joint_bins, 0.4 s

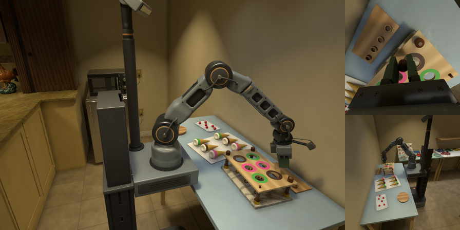R joints 23 33 98 -5 37 21, 534 -209 1010, 17 -13 -98, -63 -78 -1, 21. Torso joints 580. Base. Camera -158 -756 1522, 29 88 -37, 95 -31 1

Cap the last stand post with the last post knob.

159 92 183 135 107 92 0 128 128 128 128
